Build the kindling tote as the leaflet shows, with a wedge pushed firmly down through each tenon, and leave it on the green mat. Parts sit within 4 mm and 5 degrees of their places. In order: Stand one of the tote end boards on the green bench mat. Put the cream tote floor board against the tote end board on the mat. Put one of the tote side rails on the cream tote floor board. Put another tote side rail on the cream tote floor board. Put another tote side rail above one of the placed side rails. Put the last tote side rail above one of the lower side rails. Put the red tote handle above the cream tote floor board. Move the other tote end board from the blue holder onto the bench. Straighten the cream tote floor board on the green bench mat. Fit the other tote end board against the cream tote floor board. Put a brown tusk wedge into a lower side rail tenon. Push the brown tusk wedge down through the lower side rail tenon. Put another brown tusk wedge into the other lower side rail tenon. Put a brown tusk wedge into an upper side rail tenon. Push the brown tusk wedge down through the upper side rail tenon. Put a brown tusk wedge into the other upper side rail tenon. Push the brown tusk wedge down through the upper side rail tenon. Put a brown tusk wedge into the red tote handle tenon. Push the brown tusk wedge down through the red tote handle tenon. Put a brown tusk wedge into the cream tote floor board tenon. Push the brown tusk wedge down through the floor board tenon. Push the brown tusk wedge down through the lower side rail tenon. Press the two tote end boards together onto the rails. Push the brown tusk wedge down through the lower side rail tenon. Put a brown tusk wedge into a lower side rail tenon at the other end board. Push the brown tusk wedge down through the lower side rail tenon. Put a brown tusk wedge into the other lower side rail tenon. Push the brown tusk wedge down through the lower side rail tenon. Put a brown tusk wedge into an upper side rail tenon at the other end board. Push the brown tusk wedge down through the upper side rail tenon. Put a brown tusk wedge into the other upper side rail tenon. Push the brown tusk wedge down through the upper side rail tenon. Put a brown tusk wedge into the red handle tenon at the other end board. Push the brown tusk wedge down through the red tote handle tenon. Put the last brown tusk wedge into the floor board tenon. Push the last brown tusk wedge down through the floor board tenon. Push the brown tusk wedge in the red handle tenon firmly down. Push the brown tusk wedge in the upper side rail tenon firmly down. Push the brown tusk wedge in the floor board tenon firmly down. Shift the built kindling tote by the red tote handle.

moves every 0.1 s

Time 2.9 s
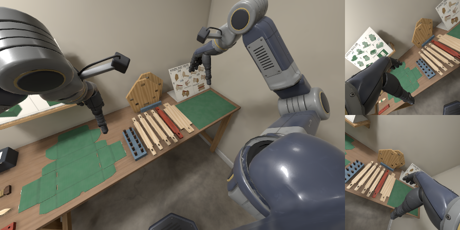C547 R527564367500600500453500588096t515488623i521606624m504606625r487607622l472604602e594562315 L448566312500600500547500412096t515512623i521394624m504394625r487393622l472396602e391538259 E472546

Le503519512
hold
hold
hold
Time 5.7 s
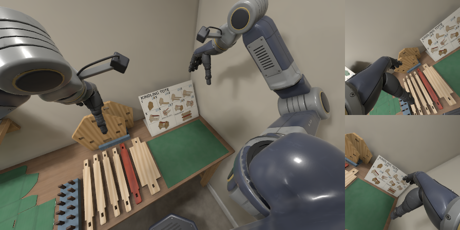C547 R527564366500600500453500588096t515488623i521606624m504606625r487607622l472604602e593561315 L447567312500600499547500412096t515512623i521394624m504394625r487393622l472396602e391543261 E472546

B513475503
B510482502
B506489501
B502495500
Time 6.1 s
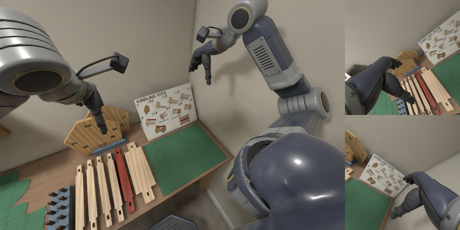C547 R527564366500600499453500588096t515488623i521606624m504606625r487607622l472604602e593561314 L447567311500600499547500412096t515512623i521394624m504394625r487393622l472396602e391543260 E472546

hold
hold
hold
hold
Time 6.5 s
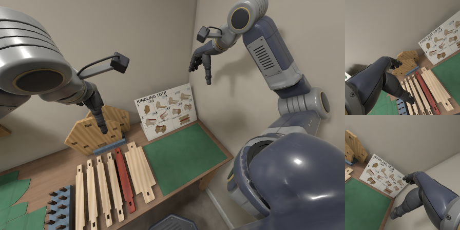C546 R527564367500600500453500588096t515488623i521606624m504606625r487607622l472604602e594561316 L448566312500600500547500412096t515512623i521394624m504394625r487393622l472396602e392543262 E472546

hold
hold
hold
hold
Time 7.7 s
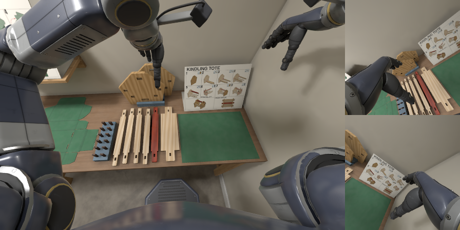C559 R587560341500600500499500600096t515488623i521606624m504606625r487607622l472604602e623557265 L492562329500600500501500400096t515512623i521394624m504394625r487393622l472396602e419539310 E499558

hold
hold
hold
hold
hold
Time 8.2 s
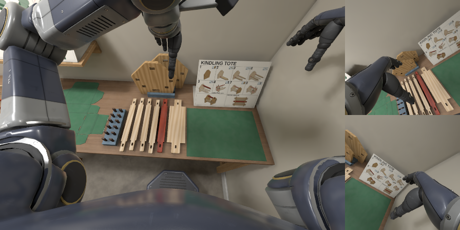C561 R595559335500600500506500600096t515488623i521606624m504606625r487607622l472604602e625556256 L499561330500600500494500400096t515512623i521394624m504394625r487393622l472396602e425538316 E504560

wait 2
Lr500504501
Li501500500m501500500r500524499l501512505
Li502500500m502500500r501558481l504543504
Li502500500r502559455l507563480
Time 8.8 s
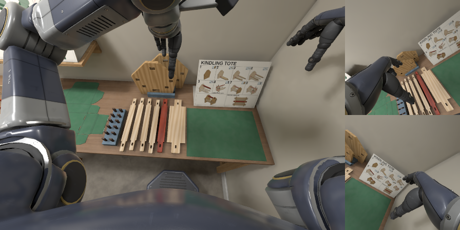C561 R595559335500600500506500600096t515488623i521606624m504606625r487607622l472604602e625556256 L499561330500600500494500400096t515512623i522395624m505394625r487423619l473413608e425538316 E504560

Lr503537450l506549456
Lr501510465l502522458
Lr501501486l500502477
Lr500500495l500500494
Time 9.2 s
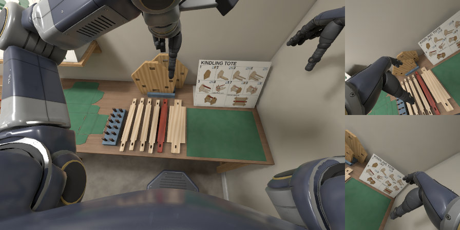C561 R595559335500600500506500600096t515488623i521606624m504606625r487607622l472604602e625556256 L499561330500600500494500400096t515512623i523394624m506394625r490460568l478462564e425538316 E504560

Ll501500498
Rr500497501 Ll501500498
Ri501500500m501500500r500476499l501488505
Ri502500500m502500500r501442481l504457504
Ri502500500r502440455l507437480 Ll500499499
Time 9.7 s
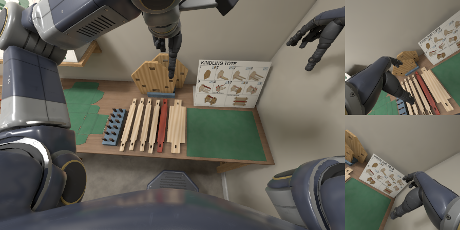C561 R595559335500600500506500600096t515488623i522605624m505606625r487577620l473587608e625556256 L499561330500600500494500400096t515512623i523394624m506394625r490460566l479462561e425538316 E504560

Rr503463450l506451456
Rr501489468l502478458
Rr501499489l500498477
Rl500500494
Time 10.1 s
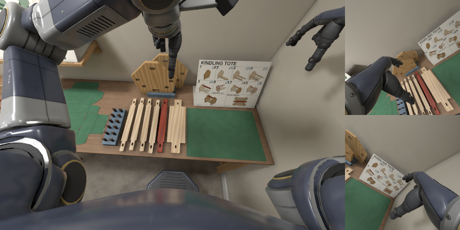C561 R595559335500600500506500600096t515488623i523606624m506606625r490539571l478538564e625556256 L499561330500600500494500400096t515512623i523394624m506394625r490460566l479461560e425538316 E504560

R499500498500499500500t500505501i500491501m500494500r500501495l501501496 L498500501t500495501i501509501m500506500
R499503494500497500500t500512501i500485501m500488500r500501496 L495500507501500500500t500488501i501515501m500512500e491493495
R499507489500494500500t500512501i501486500m500488500 L491499516502500500500t500488501i500514500m500512500e484491492
R499514482500489500500t500513500i501489500m500488500 L485499528503500499500t500487500i500511500m500512500e480499492
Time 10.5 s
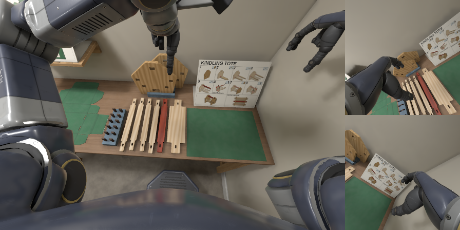C561 R596561333500600500501500600080t515498624i523591625m506596625r490540567l479539560e625559254 L498562334499600501494501400080t515502624i524409625m506404625r490460566l479461560e422536314 E504560

R499519476500485500500t500512500i500488500m500488500 L481499538504500499500t500488500i500512500m500512500
R499520474500484500500t500513500i500487500m500488500 L479500543505500500500t500487500i500513500m500512500
R499521474500483500500t500513500i500489500m501488500 L479500545506500500500t500487500i500511500m500512500
R499522473500483500500t500510500i500495500m501490500 L478500545506500499500t500490500i500505500m500510500e486509495
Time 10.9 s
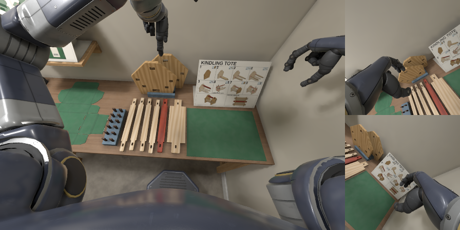C561 R596569324500600500481500598054t515511624i524578625m506583625r490540567l479539560e625572246 L491562351500600506494506400054t515489624i524422625m506417625r490460566l479461560e414540312 E504560

R499522472500483500500t500503500i500498500m500495500 L478502544505500499500t500497500i500502500m500505500e488510496
R500521472500483500500t500502500i500499500m500497500 L480508540505500499500t500498500i500501500m500503500e493519500
R500521473500483500500i500497500r500500499 L482517536505500499500i500503500r500500499
R500522473500483500500t500499500i500499500 L485529531505500500500t499500500i500501500
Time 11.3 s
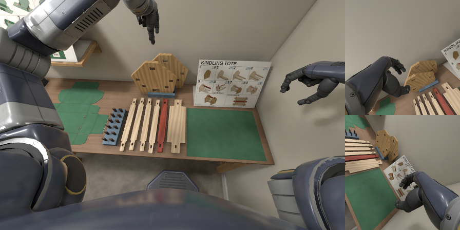C561 R596580311500600501452499588041t515518624i524574625m506575625r490540566l479539560e622584237 L481565373501599514494514401041t515482624i524426625m506425625r490460566l479461560e410547311 E504560

R499522473499483500500t500501500e490519483 L486538528504500500500t500499500
R499521474499483500500i500501500e490516484 L488541525503500499500i500499500
R500518477500485500500 L488542524503500499500
R500513483500490500500 L488542524504500500500e495525496
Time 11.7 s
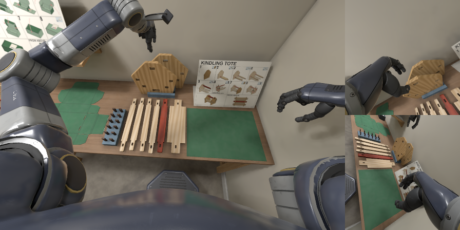C561 R596590300500600501432499573041t515519624i524574625m507575625r490540566l479539560e617593229 L476583385501598518494519402040t515481624i524426625m506426625r490460566l479461560e407559310 E504560

R499507489500494500500 L488542525504500500500r500500501e498522497
L488540524503500499500
R499500499 L490536521503500499500
L493526514
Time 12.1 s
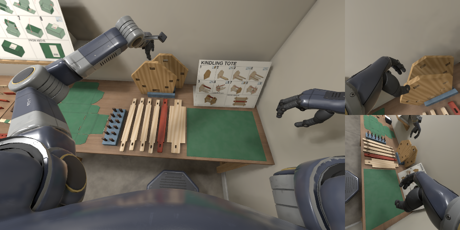C561 R596592297500600501428499569041t515519624i524574625m507575625r490540566l479539560e615595228 L471599395502597522494522403040t515481624i524426625m506426625r490460566l479461560e407568309 E504560

L496515507
L497505502501500500500
hold
hold
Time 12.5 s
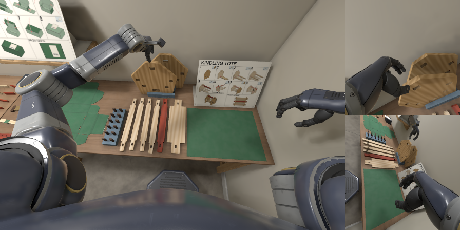C561 R596592297500600501428499570040t515519624i524574625m507575625r490540566l479539560e615595228 L470605399502597524493524403040t515481624i524426625m506426625r490460566l479461560e407571308 E504560

L500500499
hold
hold
R499499498
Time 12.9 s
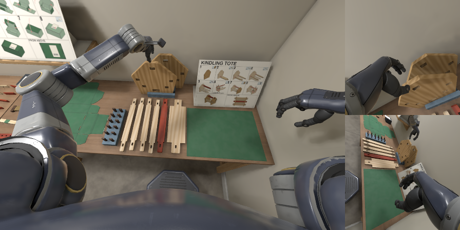C561 R596592297500600501428499570040t515519624i524574625m507575625r490540566l479539560e616595228 L470605399502597524494524403040t515481624i524426625m506426625r490460566l479461560e408571309 E504560

hold
hold
hold
hold
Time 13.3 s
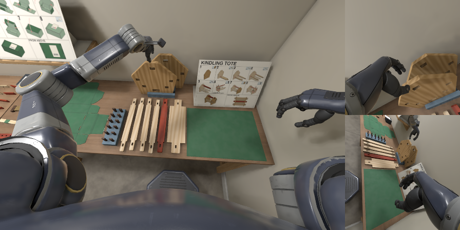C561 R596592297500600501428499570040t515519624i524574625m507575625r490540566l479539560e615595228 L470605399502597524494524403040t515481624i524426625m506426625r490460566l479461560e408571309 E504560

L499504499t500498500i500501500m500501500
L500509500t500494499i500503499m500503499r500500498l500500499
L500514500501500500500t500497500i500501500m500501500r500500499
L501516499t500501500l501500500e502505500
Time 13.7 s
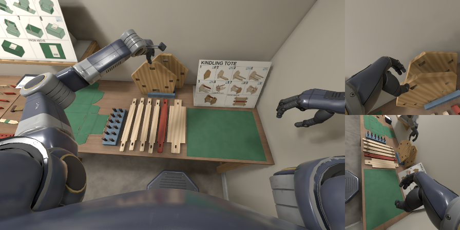C561 R596592297500600501428499570040t515519624i524574625m507575625r490540566l479539560e615595228 L470610399502597525493525403035t515477624i524428625m506427625r490460565l478461559e408573308 E504560

L500515499r500500501
L499511499t500502500l500500501
L499510499
L499509499
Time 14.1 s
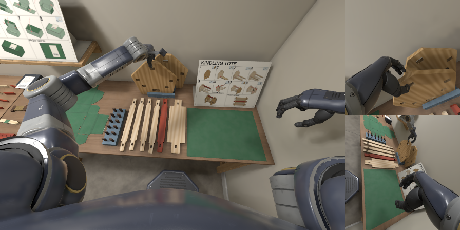C561 R596592297500600501428499570040t515519624i524574625m507575625r490540566l479539560e615595228 L470616399502597525494525403038t515480624i524427625m506427625r490460566l478461560e408576308 E504560

L499507498
L499504499
hold
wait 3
L499499498
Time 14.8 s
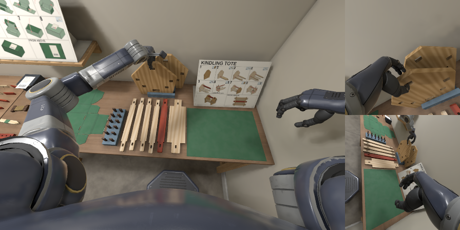C561 R596592297500600501428499570040t515519624i524574625m507575625r490540566l479539560e615595228 L470618399502597525494525403038t515480624i524427625m506427625r490460566l478461560e409577308 E504560

L499499497
L498499498
hold
L499499499
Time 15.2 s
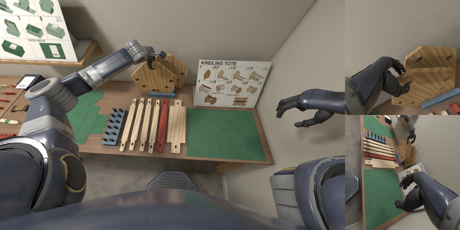C561 R596592297500600501428499570040t515519624i524574625m507575625r490540566l479539560e615595228 L470617399502597525494525403038t515480624i524427625m506427625r490460566l478461560e408577307 E504560

hold
Lt500496500i500504500m500504500
Lt500495500i500505500m500505500
Li500505500m501505500
Lt500496500i500505500m501505500
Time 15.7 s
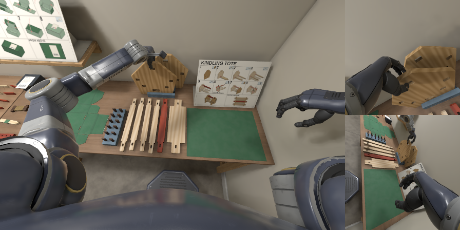C561 R596592297500600501428499570040t515519624i524574625m507575625r490540566l479539560e615595228 L470617399502597525494525403028t515475624i524432625m506432625r490460566l478461560e408577307 E504560

Lt500496500i500505500m500505500
Li500505500m500505500
Lt500496500i500505500m500505500
Lt500496500i500505500m500505500
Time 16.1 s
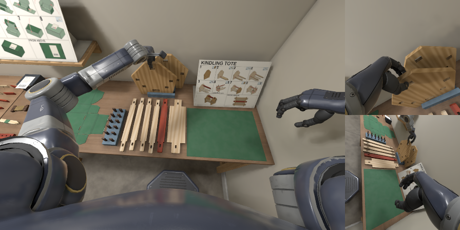C561 R596592297500600501428499570040t515519624i524574625m507575625r490540566l479539560e615595228 L470617399502597525494525403018t515471624i524438626m507438625r490460566l478461560e408577307 E504560

Lt500496500i500506500m500505500
Lt500499500i500501500m500501500
Lt501488496i499506497m499505497r500499498l501500498
Lt502476491i498511495m499510494r500500497l501500497
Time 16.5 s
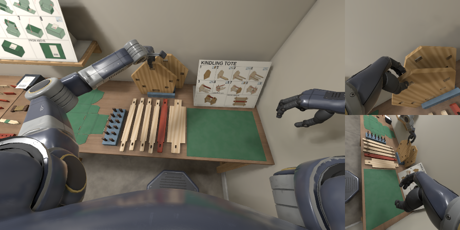C561 R596592297500600501428499570040t515519624i524574625m507575625r490540566l479539560e615595228 L470617399502597525494525403014t515469624i524440625m506440625r490460565l479461559e408577307 E504560

L499499499t503468486i497515493m499515492r500500497
L499496499t503470487i497515494r500500497l501500497
L499491498i497516494m499515493r500500497
L499483499r500500497l501499498
R499499497 L499476498r500500497l500500498
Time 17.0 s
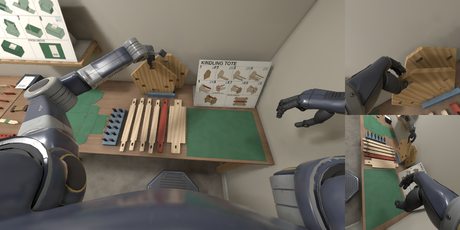C561 R596592297500600500428499570040t515519624i524574625m507575625r490540566l479539560e615595227 L470616399502597524494524403012t515468624i524441625m506441625r490460561l479461556e408576307 E504560

L499474490
L499478482r500499497l500500498e491490497
L498484473e487493493
L497491467e485499489
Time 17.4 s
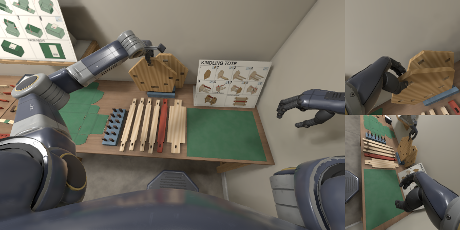C561 R596592297500600501428499570040t515519624i524574625m507575625r490540566l479539560e615595227 L470607392502597525494525403012t515469624i524441625m506441625r490459558l479460553e404572305 E504560

L498494472t504470487r499499499l500499499e489501491
L498496481e494501495
L499497491e497499498
L500497497r500499499l500499499
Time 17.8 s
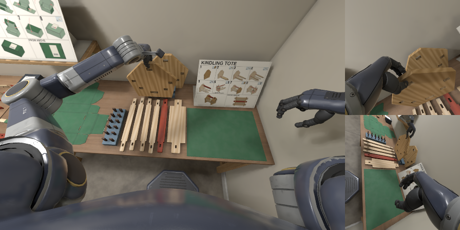C561 R596592297500600501428499570040t515519624i524574625m507575625r490540566l479539560e616595227 L469606384502597525494525403012t515468624i524441625m506441625r490459557l478459552e400573303 E504560

hold
hold
Lt505470487r500499499
hold
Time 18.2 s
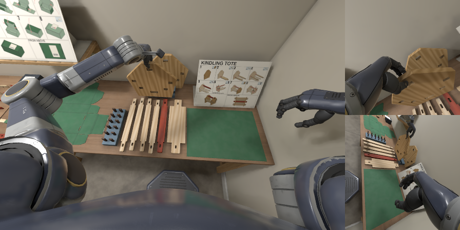C561 R596592297500600500428499570040t515519624i524574625m507575625r490540566l479539560e615595227 L469606384502597524494525403012t515468624i524441625m506441625r490458556l478459551e400573302 E504560

L499497498
hold
hold
hold
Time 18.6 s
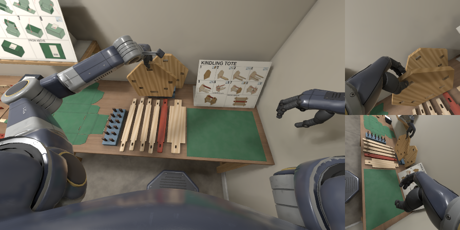C561 R596592297500600501428499570040t515519624i524574625m507575625r490540566l479539560e615595227 L469606384502597525494525403012t516469624i524441625m506441625r490457556l478459551e400573302 E504560

hold
hold
hold
L502497493500503500500
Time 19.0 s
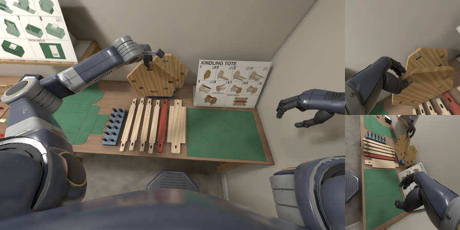C561 R596592297500600500428499570040t515519624i524574625m507575625r490540566l479539560e615595227 L469606384502597525494525403012t516469624i524441625m506441625r490457556l478459551e400573302 E504560

L505497487500506500500
L509497479500510500500
L513498471500515500500
L515498467500517500500e488502488
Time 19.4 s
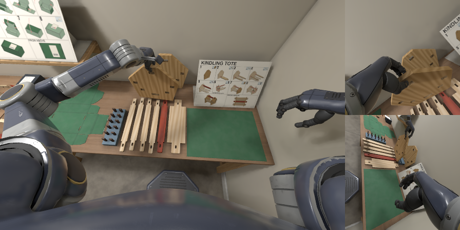C561 R596592297500600500428499570040t515519624i524574625m507575625r490540566l479539560e615595227 L474606376505597524478524405012t516469624i524441625m506442625r490457556l478459551e397574299 E504560

L516497466500518499500e489498489
L518497468500518499500e491498491
L521498470500518500500e496498496
L526499473500518500500e500497501
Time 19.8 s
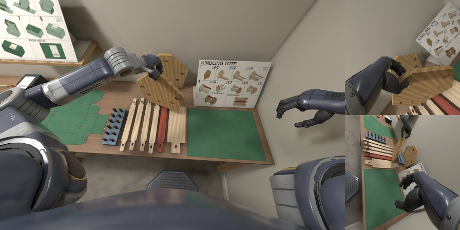C561 R596592297500600501428499570040t515519624i524574625m507575625r490540566l479539560e616595227 L483606362512597521453524415012t516469624i524441625m506442625r490457556l478459551e393574295 E504560

L530498476500518500500e505496507
L534497477500518499500e509495511
L536498478500518499500e513495514
L536498479500518499500e515496515
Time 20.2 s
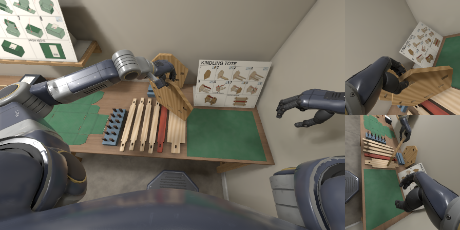C561 R596592297500600500428499570040t515519624i524574625m507575625r490540566l479539560e616595227 L495606353516597518434524429012t516469624i524441625m506442625r490457556l478459551e397572299 E504560

L535498479500518499500e516496515
L534498479500518500500e518496516
L534498479501518500500e520498516
L535497479501518499500e522498516
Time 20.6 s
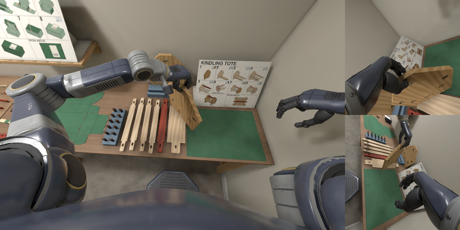C561 R596592297500600501428499570040t515519624i524574625m507575625r490540566l479539560e615595227 L514607343521597512415524453012t516469624i524441625m506442625r490457556l478459551e404571306 E504560

L536497480500517499500e526497517
L539499483500515499500e532499518
L543500486500513499500e538502518
L547501489500511499500e543502517
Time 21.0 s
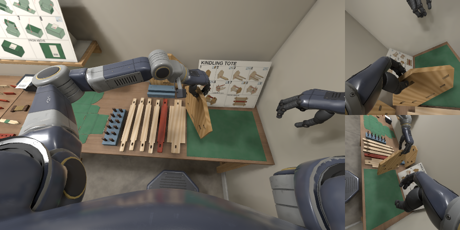C561 R596592297500600501428499570040t515519624i524574625m507575625r490540566l479539560e615595227 L532608336523597506406524475012t516469624i524441625m506442625r490457556l478459551e418571314 E504560

L549501492500509499500e546501515
L549501493500508500500e549502512
L549501493500509500500e550502508
L549501493501509499500e551502504
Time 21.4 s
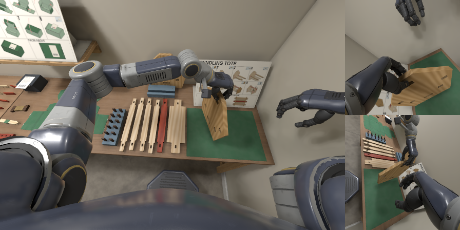C561 R596592297500600500428499570040t515519624i524574625m507575625r490540566l479539560e615595227 L555610333524597502404524488012t516469624i524441625m506442625r490457556l478459551e440571319 E504560

L549501493501508499500e552502500
L549501493500508499500e554505495
L548501494500508499500e555503491
L543503495501507499500e550501488
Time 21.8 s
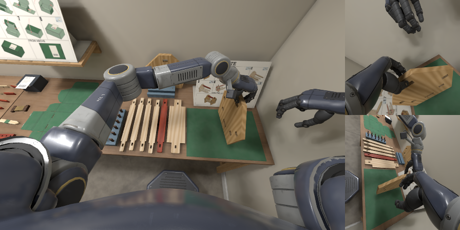C561 R596592297500600501428499570040t515519624i524574625m507575625r490540566l479539560e615595227 L578612330524597499403524501012t516469624i524441625m506442625r490457556l478459551e464573318 E504560

L535504496501506499500e544502486
L522504497500504499500e531503488
R497499499500499499500 L510502499500502499500e518502492
L502499500501501499500e508501496
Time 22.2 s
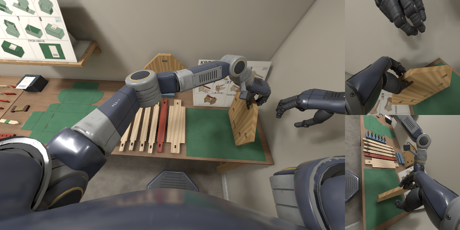C561 R595592297500600500428500569040t515519624i524574625m507575625r490540566l479539560e614595228 L589615329524597497403524508012t516469624i524441625m506442625r490457556l478459551e477574313 E504560

R497499499500500500500 Le504499499
hold
R499499498
hold
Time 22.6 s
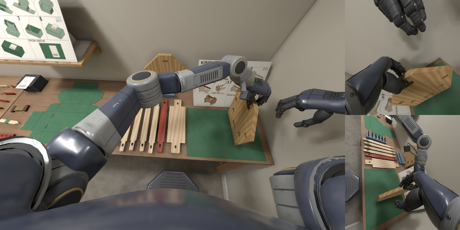C561 R596592297500600500428500569040t515519624i524574625m507575625r490540566l479539560e615595228 L590615329525597498404525509012t516469624i524441625m506442625r490457556l478459551e478574312 E504560

L498499498
L498501499500501500500
L498504500500502500500
L498505500
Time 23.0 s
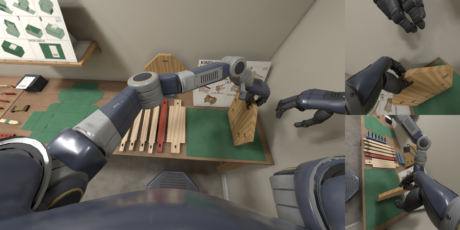C561 R596592297500600500428500569040t515519624i524574625m507575625r490540566l479539560e615595228 L590617330524597497404524510012t516469624i524441625m506442625r490457556l478459551e478575312 E504560

L498505499
L499502498
L499501498500500499500
R499499499 L500501499500500498500
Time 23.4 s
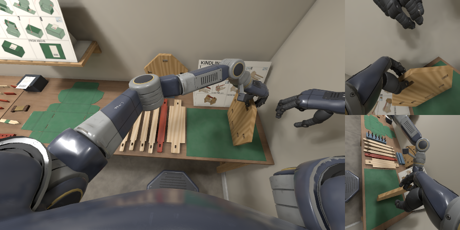C561 R596592297500600500428500569040t515519624i524574625m507575625r490540566l479539560e615595228 L590619330525597497404525510012t516469624i524441625m506442625r490457556l478459551e479576312 E504560

L503501498500500497500
L504501498500500496500
L504501497500500496500
L502501497500500497500
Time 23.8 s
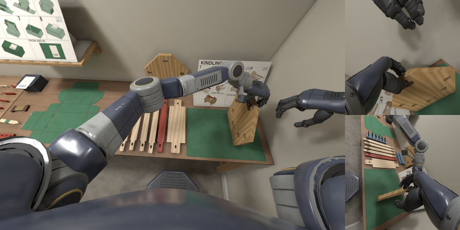C561 R596592297500600500428500569040t515519624i524574625m507575625r490540566l479539560e615595228 L592619330529596497405529510012t517468624i524440626m506441625r490457556l478459551e480578311 E504560

hold
hold
L499503497t503478491i498513495m500511494
Lt501492498i499504499m500504499
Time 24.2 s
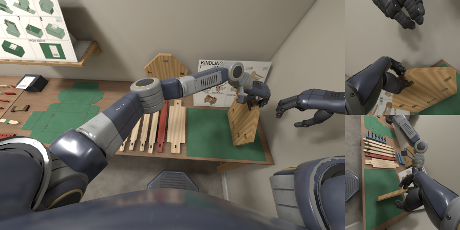C561 R596592297500600500428500569040t515519624i524574625m507575625r490540566l479539560e615595228 L593619329531595497405531510012t517467623i525439626m506440626r490457556l478459551e480578310 E504560

Lt500501500i500499500m500499500
Lt500503500i499498500m499499500
Lt500504500i500498499m500498499
Lt500504500i500497500m500497500
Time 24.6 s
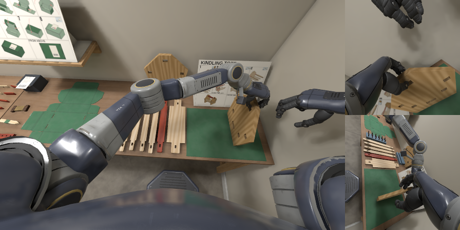C561 R596592297500600500428500569040t515519624i524574625m507575625r490540566l479539560e615595228 L593620329531595497406531511019t516471623i524437625m506437625r490457556l478459551e480579310 E504560

Lt499511501i500489500m500487500r500502504l500500503
Lt499509501r500501504l500501503
Lm500492499r500502507l501503504
Ll501502505
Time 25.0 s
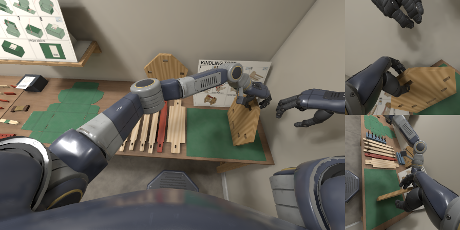C561 R596592297500600500428500569040t515519624i524574625m507575625r490540566l479539560e615595228 L593620329531595497406531510039t515480624i524426626m506426625r490459562l478461555e480579310 E504560

Li499499500m501500500r500500504l500500503
Lr500500502l500499503
L499498499r500500502l500500502
L499495499
